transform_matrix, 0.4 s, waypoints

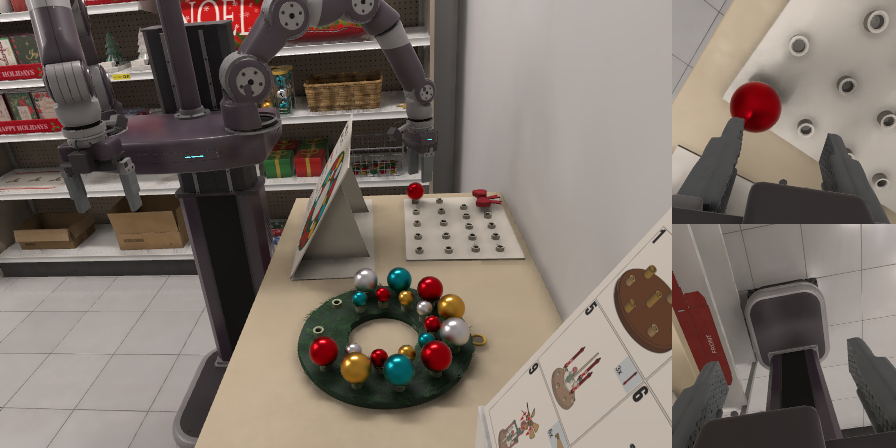R 348 -28 262, 0 0 -100, 0 -100 0, 94. L -117 579 106, 2 0 -100, 89 45 1, 61. Base. Camera 1136 501 616, -88 -12 -46, -9 99 -8
right matrix: 1.000 0.000 -0.001 0.348 0.000 -1.000 -0.002 -0.028 -0.001 0.002 -1.000 0.262; gripper: 0.094
left matrix: -0.447 0.894 0.017 -0.117 0.894 0.447 -0.002 0.579 -0.009 0.014 -1.000 0.106; gripper: 0.061
base: 0.000 0.000 0.000

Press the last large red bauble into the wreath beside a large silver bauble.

right matrix: 1.000 0.000 -0.001 0.347 0.000 -1.000 -0.001 -0.028 -0.001 0.001 -1.000 0.262
left matrix: -0.390 0.921 0.011 -0.144 0.921 0.390 -0.006 0.567 -0.009 0.008 -1.000 0.084
